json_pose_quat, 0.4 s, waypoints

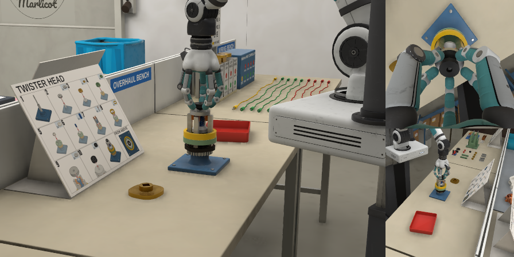R 528 18 183, 0 0 -100, -96 -28 0, 41, tips 0 -28 146, 27 -8 147, 16 23 147, -17 23 147, -27 -9 147. Camera -504 1169 490, 66 -71 -24, -73 -68 1
{"arm": {"position": [0.528, 0.018, 0.183], "rotation": [0.002, -0.800, 0.600, -0.001], "gripper": 0.041, "thumb": [0.000, -0.028, 0.146], "index": [0.027, -0.008, 0.147], "middle": [0.016, 0.023, 0.147], "ring": [-0.017, 0.023, 0.147], "little": [-0.027, -0.009, 0.147]}}

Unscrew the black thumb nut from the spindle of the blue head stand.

{"arm": {"position": [0.528, 0.019, 0.183], "rotation": [0.000, -0.800, 0.599, -0.001], "gripper": 0.035, "thumb": [0.000, -0.024, 0.146], "index": [0.022, -0.007, 0.146], "middle": [0.014, 0.019, 0.147], "ring": [-0.015, 0.020, 0.147], "little": [-0.022, -0.007, 0.146]}}
